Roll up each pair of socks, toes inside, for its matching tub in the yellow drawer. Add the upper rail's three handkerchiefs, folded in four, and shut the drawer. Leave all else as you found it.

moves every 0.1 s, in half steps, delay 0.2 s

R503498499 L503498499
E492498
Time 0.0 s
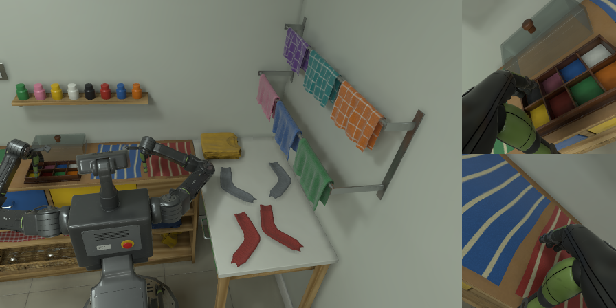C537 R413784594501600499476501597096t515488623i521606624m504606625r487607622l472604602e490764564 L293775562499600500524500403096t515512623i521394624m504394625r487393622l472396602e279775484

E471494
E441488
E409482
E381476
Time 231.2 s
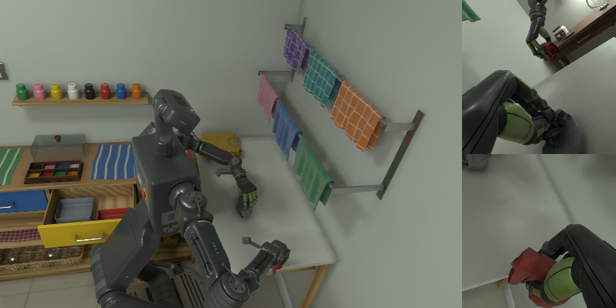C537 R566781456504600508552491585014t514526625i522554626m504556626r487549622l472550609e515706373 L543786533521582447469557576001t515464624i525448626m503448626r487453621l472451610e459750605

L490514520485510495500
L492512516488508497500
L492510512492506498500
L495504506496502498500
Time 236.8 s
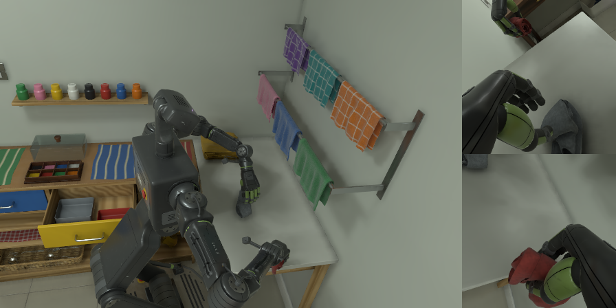C537 R566781456504600508552491585014t514526625i522554626m504556626r487549622l472550609e515706373 L541778538503599489470511595032t515476624i521429625m504430625r487429622l472427610e475728609

L496504518470500492500t500501501
L494504517470502492500t500496500
L495506515471502490500t500501500i500501500r500501500l500501500
L496508513471502490500t500496499i500502500m500502500
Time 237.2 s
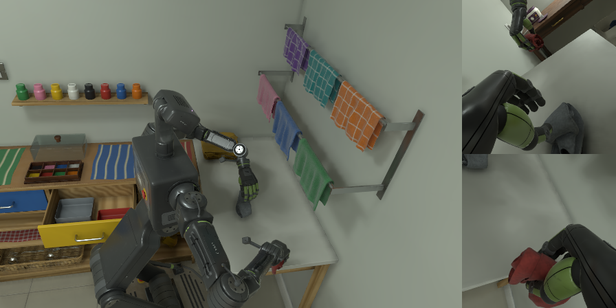C537 R566781456505600508552491585014t514526625i522554626m504556626r487549622l472550609e515706373 L540778541509594468472534590027t515474624i521431625m504432625r487431622l472429610e466735611

L496512513473502491500t500501500i500499500m499500500
L497518512473502491500t500497500i500501500m500501500
L496524509477502493500t500502501m500499500
L496530503487500496500
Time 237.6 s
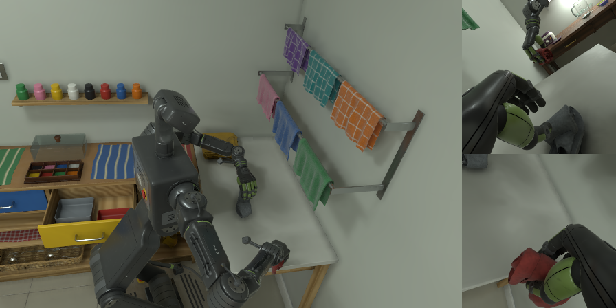C537 R566781456505600508552491585014t514526625i522554626m504556626r487549622l472550609e515706373 L540780543514584448476554581025t515472624i521432625m504433625r488432622l472429610e460744609

L497532496e502514487
L500530491e507508490
L499528488500500500500m500501500
L500518482
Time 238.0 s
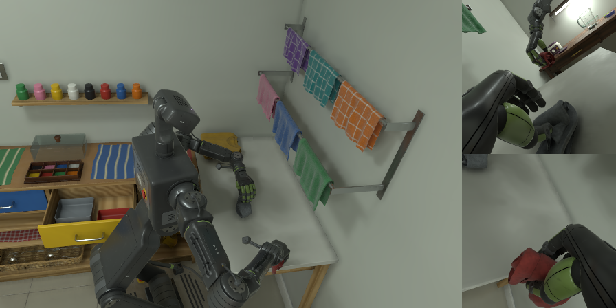C537 R566781456504600508552491585014t514526625i522554626m504556626r487549622l472550609e515706373 L540787543516579441478561576026t515473625i521433625m504432625r488432622l472429610e458750605

L502506477
L503500479
L503500486
hold
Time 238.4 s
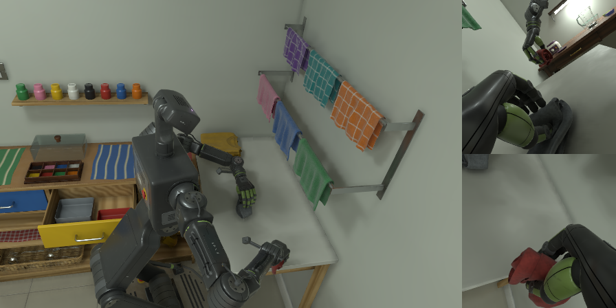C537 R566781456504600508552491585014t514526625i522554626m504556626r487549622l472550609e515706373 L541790539516579441478562576025t515473625i521433625m504433625r488432622l472429610e460752603

hold
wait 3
Lt500494500i500503500m500505500r500506500l500506500
hold
Li500504500m500505500r500506500l500506500
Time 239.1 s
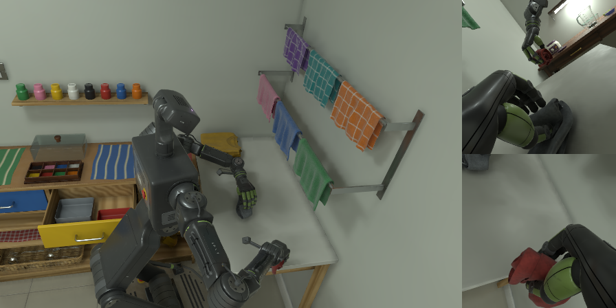C537 R566781456504600508552491585014t514526625i522554626m504556626r487549622l472550609e515706373 L541791537516579441478561576025t515473625i521433625m504433625r488432622l472429610e461753602

Lt500495500i500504501m500505500r500506500l500507500
Lt500495500i500504500m500505500r500506500l500506500
Lt500495500i500505500m500505500r500506500l501507499
Lt500494500i500506500m500505500r500506500l501507499
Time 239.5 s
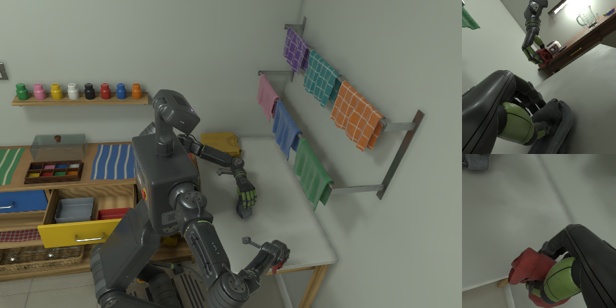C537 R566781456504600508552491585014t514526625i522554626m504556626r487549622l472550609e515706373 L541791537516579441478561576014t515467625i521437625m504439625r487439622l472437610e461753602

Lt500494500m500505500r500506499l500506500
Lt500493499i500507499m500506499r500506499l500504500
Lt500491499i500508499m500507499r500506500l500505500
Lt500495499i500508499m500507499
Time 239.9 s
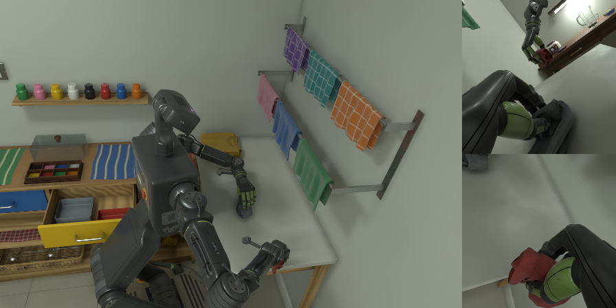C537 R566781456504600508552491585014t514526625i522554626m504556626r487549622l472550609e515706373 L541791537516579441478561576005t515463626i521442626m504444626r487447622l472446609e461753602

Lm500508499
Lt500486496i499508497m501505497
Lt501477493i499512496m501506496
Lt502469489i499515494m501508495
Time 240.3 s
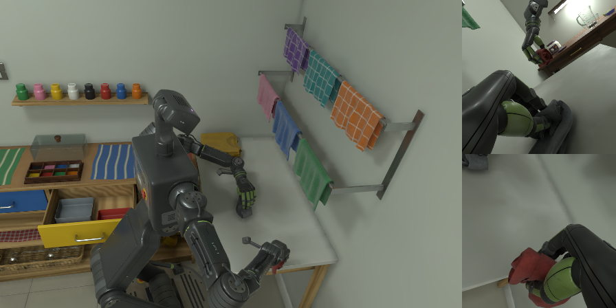C537 R566781456504600508552491585014t514526625i522554626m504556626r487549622l472550609e515706373 L541791537516579441478561576004t515465627i521445627m503448627r487452622l472451609e461753602

Lt502470488
Li498517493
hold
hold
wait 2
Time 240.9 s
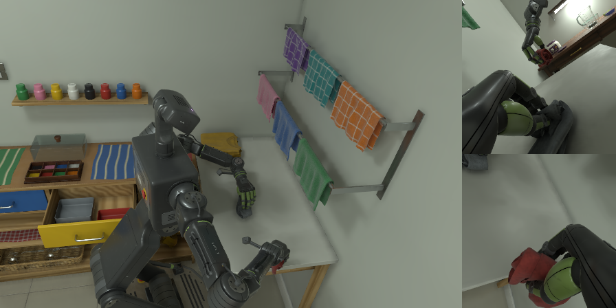C537 R566781456504600508552491585014t514526625i522554626m504556626r487549622l472550609e515706373 L541791537516579441478561576002t516462626i523444627m503446627r487453622l472451609e461753602

hold
L499492497504502500500
L499484493511504501500
L501476489518504504500
L503474488522504506500
L503474488524506505500
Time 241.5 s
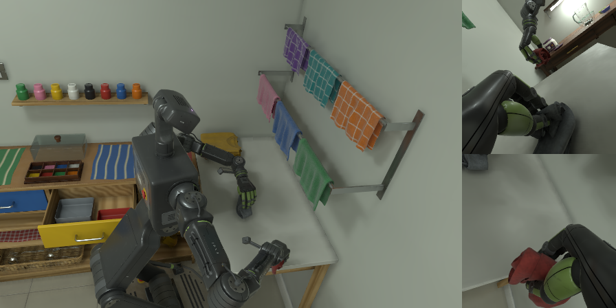C537 R566781456504600508552491585014t514526625i522554626m504556626r487549622l472550609e515706373 L541789536514582445479557579002t516462626i523444627m503446627r487453622l472451609e462751603

L502476487524506505500
L503478486524504505500e533456510
L502482487524504505500e534456508
L501484489522504504500
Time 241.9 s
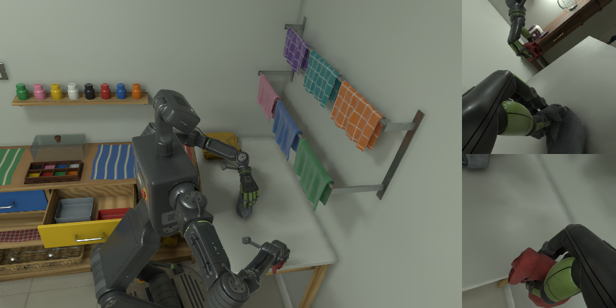C537 R566781456504600508552491585014t514526625i522554626m504556626r487549622l472550609e515706373 L542785534509591461480540589001t516462626i523445627m503447627r487453622l472451609e468744606

L500488491521502503500
L499490493516500503500
L498492495510502503500
hold
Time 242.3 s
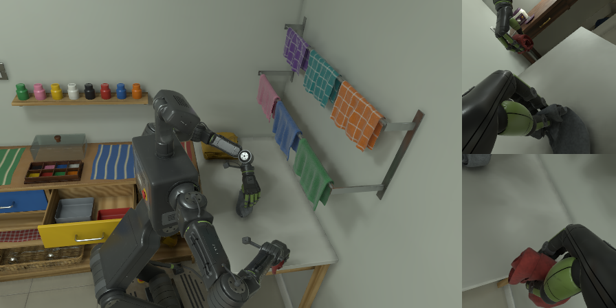C537 R566781456504600508552491585014t514526625i522554626m504556626r487549622l472550609e515706373 L543782533505597476480524595001t516462626i523445627m503447627r487453622l472451609e475735606

L499498502503500499500
hold
hold
L496498509494500499500
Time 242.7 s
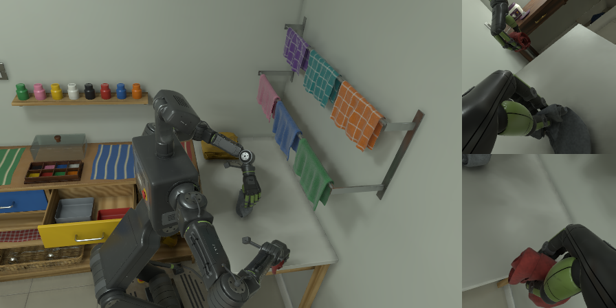C537 R566781456504600508552491585014t514526625i522554626m504556626r487549622l472550609e515706373 L543782532504598480481521596001t516462626i523445627m503447627r487453622l472451609e477733606

L494498517487500498500
L491502527482500496500
L491502531478500496500
L491504531476498495500
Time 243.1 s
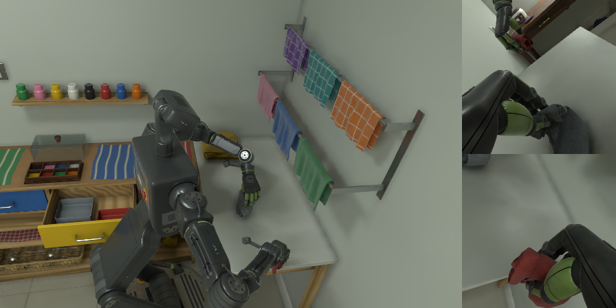C537 R566781456504600508552491585014t514526625i522554626m504556626r487549622l472550609e515706373 L543782534505596474481527594001t516462626i523445627m503447627r487453622l472451609e475735607

L493506528474500494500
L492510525474502494500
L491512522473502496500
L494516517475502497500
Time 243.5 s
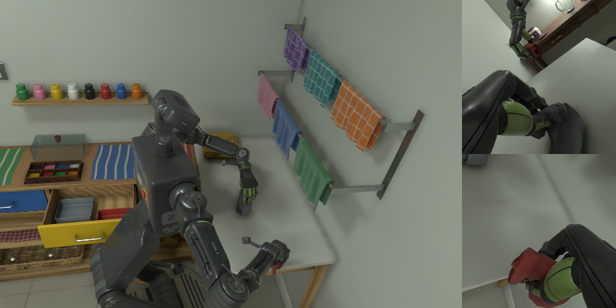C537 R566781456505600508552491585014t514526625i522554626m504556626r487549622l472550609e515706373 L541783540509589456482545588001t516462626i523445627m503447627r487453622l472451609e467741607

L495520511476502495500e494526484
L495520506478502494500
L494520504480500495500
L496518500484500497500
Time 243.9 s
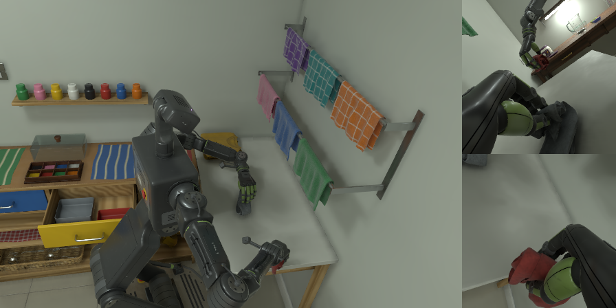C537 R566781456505600508552491585014t514526625i522554626m504556626r487549622l472550609e515706373 L541786543511579440485561578001t516461626i523444627m503446627r487453622l472451609e464748605

L496514500489500499500
L498506499494500499500
L498500499
hold
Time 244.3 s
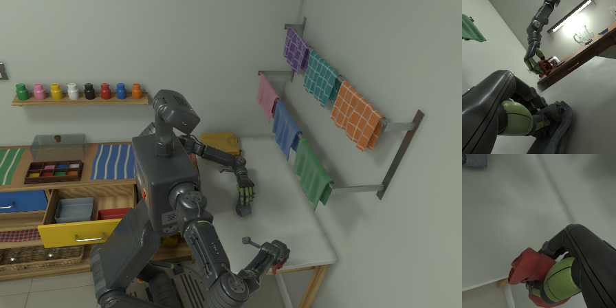C537 R566781456504600508552491585014t514526625i522554626m504556626r487549622l472550609e515706373 L540790542513572432486569571001t516461626i523444627m503446627r487453622l472451609e463753601

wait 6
Lt501472489
Lt501478492i497514495m501508496r500498500l500498500
L497498501502500501500t500491496i497505497m501501497r500493500l500495500
L497496501t499500498i498501498m501498498r500492500l500492500
L497496501503500499500t499505498i499497498m500494498r500489500l499491500
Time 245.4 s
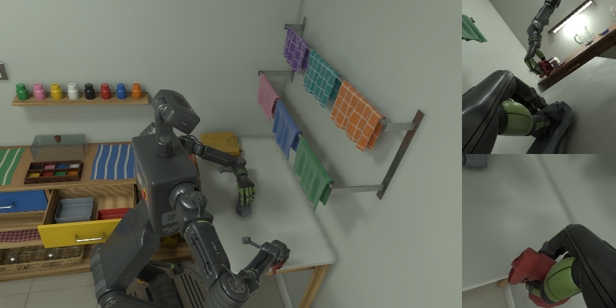C537 R566781456504600508552491585014t514526625i522554626m504556626r487549622l472550609e515706373 L540790542513572432486570570002t516461626i523444627m504446627r487452622l473450609e463753600

L497498501504500500500t499503499i499499499m500497499r500494500
L499498502t500507499i499494499m500493499r500493500l500492500
L499496502502500501500t500507500i500494500m500494500r500494500l500492500
L496496503504500500500t500505500l501494500
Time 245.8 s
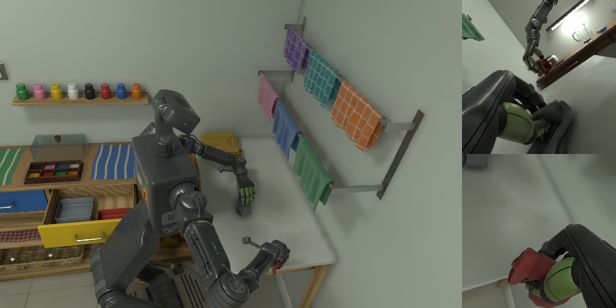C537 R566781456504600508552491585014t514526625i522554626m504556626r487549622l472550609e515706373 L540790542512574434486568572010t515466624i521441625m504441625r487441622l472440609e463753601

L497498505506500501500i500497500r500496500l500496500
L496498513513500502500i500499500
L493496523519500502500l500499500
L492496530524500505500
